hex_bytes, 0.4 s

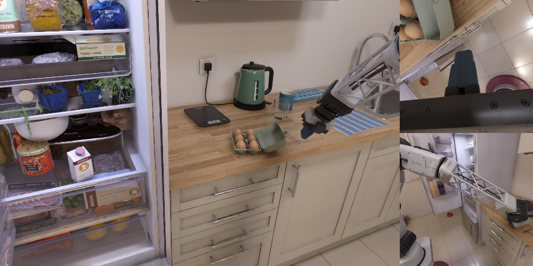R 404 513 1003, -32 88 35, 94 34 1, 0. Camera 1549, 1 46 89, 100 -3 0

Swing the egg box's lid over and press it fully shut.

9008709568AA7B4830FED
